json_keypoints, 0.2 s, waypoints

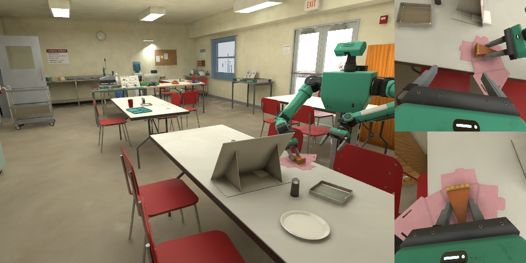R 722 -80 779, 23 59 -77, 93 -36 0, 44. L 625 85 865, 65 -26 -71, -36 -93 1, 110. Base. Camera 2226 510 1394, -69 -67 -27, -69 72 -2
{"right": {"points": [694.2, -151.4, 871.7, 692.0, -68.5, 779.3, 751.4, -91.4, 779.3]}, "left": {"points": [546.8, 116.2, 950.5, 601.5, 24.0, 866.1, 648.9, 145.1, 864.8]}, "base": [0.0, 0.0, 0.000]}

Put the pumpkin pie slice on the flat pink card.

{"right": {"points": [694.0, -152.1, 868.5, 692.2, -69.4, 776.1, 750.8, -91.9, 776.1]}, "left": {"points": [546.9, 116.2, 950.5, 601.7, 24.1, 865.9, 649.1, 145.2, 864.8]}}
